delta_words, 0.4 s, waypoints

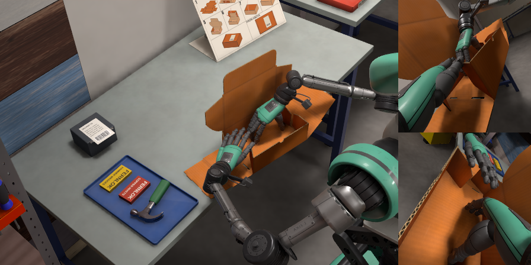R 162 1344 1324, -1 100 0, -88 -1 -47, 96, tips 15 -12 123, 22 106 124, 4 106 125, -13 107 121, -28 104 102. L 56 1344 1202, 27 84 48, -26 54 -80, 29, tips 54 -104 75, 27 -143 97, 5 -153 102, -18 -145 97, -40 -122 86. Base. Camera 2140, -5 70 71, 100 6 0

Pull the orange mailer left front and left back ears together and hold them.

R left 9 down 14 away 11 ccw 5 close 1t500500500i499500500m499500500r500500500l500500500 L right 3 down 9 tipnear 1 ccw 5 tipright 1 open 1t500501500i500499499m500499499r500500501l499501498 B500500500
